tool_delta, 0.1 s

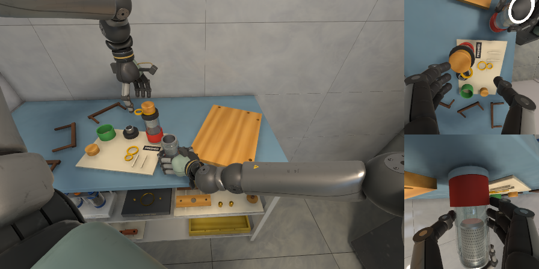R -112 509 437, -56 40 72, -79 0 -62, 55, tips 0 -37 145, 23 39 146, 0 35 146, -23 33 146. L -237 349 560, 1 100 1, -17 1 -99, 82, tips 0 53 145, 23 -47 146, 0 -47 146, -23 -47 146. Base. Camera 1385, 0 68 73, 100 0 0

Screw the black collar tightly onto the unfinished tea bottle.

R500500500500500500485t500533489i500486498m500479495r500481495 L453473512499499462497t500498500i500500500m500500500r500500500 B500500500
